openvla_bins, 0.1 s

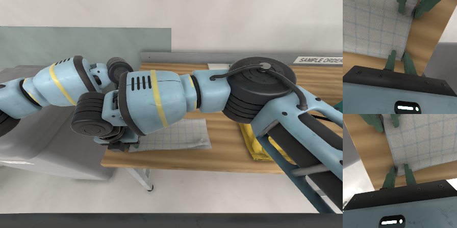R -142 110 420, 7 52 85, 100 -5 -5, 25. L -145 32 486, 4 78 63, -100 4 2, 22. Base. Head 0 50. Camera 407, 0 -64 -76

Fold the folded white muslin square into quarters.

128 128 128 128 128 128 39 129 128 128 128 128 128 41 128 128 128 128 128
